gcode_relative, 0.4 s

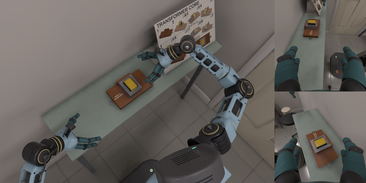R 495 -272 189, 32 70 -64, 91 -42 0, 112, tips 19 -66 131, 19 66 131, -19 66 131, -19 -66 131. L 424 110 188, 7 -77 -64, -100 -9 0, 112, tips 19 66 131, 19 -66 131, -19 -66 131, -19 67 131. Base. Camera 141 153 1075, 29 -32 -90, -64 -77 7

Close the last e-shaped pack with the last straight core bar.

M2
